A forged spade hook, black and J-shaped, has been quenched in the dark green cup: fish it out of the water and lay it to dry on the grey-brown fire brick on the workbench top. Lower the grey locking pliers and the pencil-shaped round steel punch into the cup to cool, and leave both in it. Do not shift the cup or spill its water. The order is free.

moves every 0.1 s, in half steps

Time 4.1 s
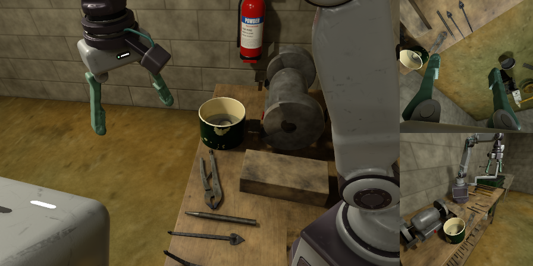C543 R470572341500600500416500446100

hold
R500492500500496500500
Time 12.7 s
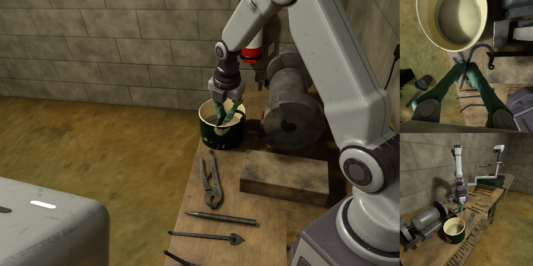C543 R512635408497599511580509441005

R540514407497536497500
R562514424496538499500
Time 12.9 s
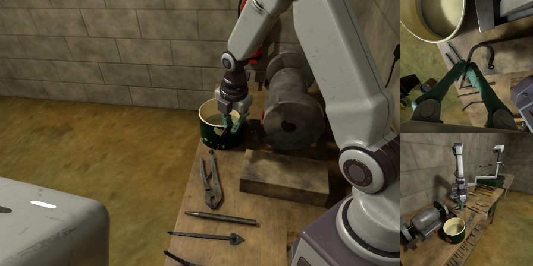C543 R517636399499599510572508431005

R581512441494536500500
R592512450493536505500
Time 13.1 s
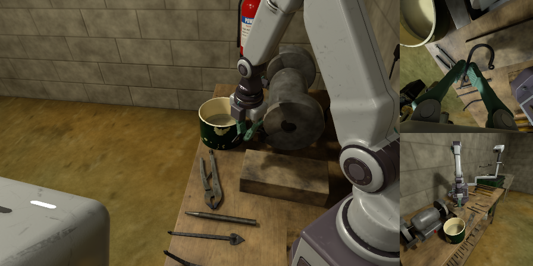C543 R526638393499600509562507422005

R595514453493536507500
R594520455496534504500
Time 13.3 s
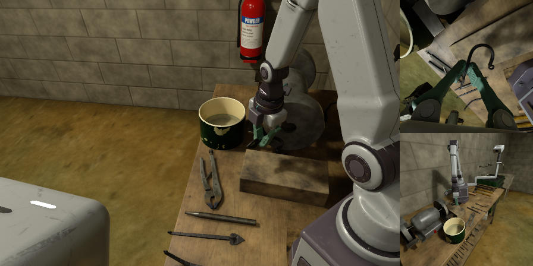C543 R536639388497600507550508414005

R584528459499530501500
R555540474501520499500
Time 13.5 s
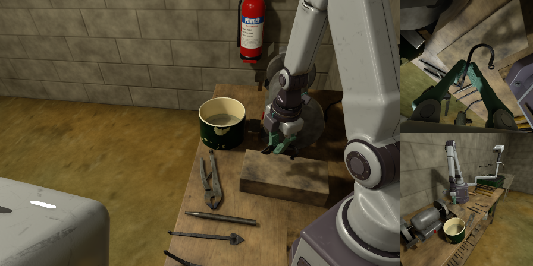C543 R545643384497600507541508409005

R526550488500510494500
R512554495499504492500
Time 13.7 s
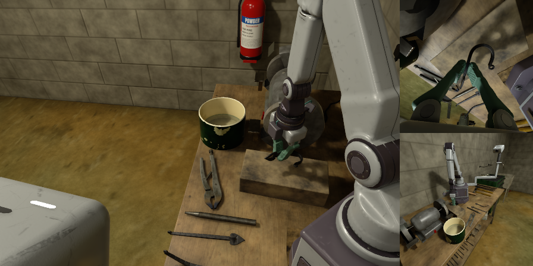C543 R546648383499600507538507408005

R507550498501502490500
R503542497499500492500
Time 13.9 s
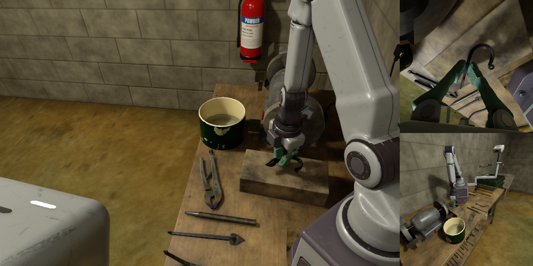C543 R547654383503600508538506408005

R500528500
R499516501
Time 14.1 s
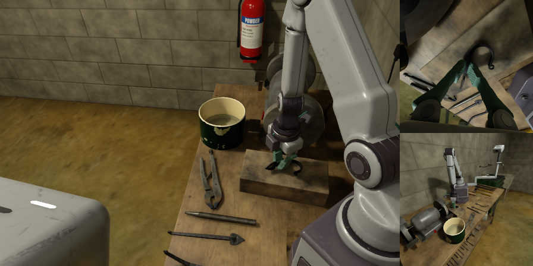C543 R547656383504600507538505408005

hold
hold
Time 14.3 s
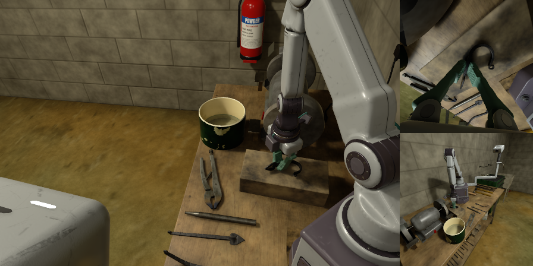C543 R547657383504600507538505408005

R500500500500500500518
hold
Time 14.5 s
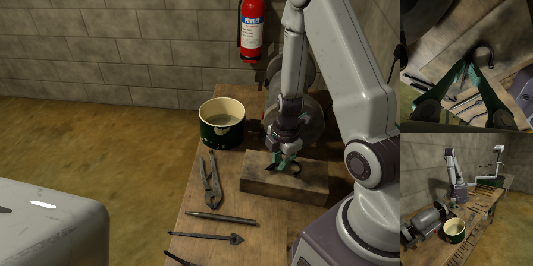C543 R547657383504600507538505408007

hold
hold
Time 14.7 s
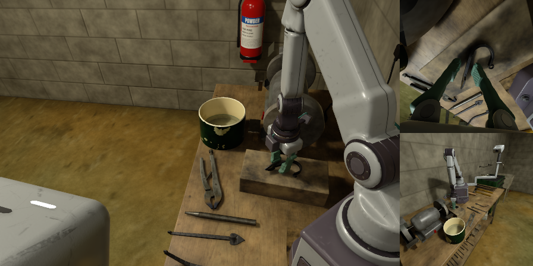C543 R547657383504600507538505408024

hold
hold
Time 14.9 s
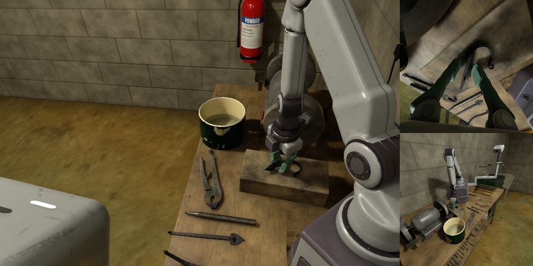C543 R547657383504600507538505408024

hold
R500486500500494503500
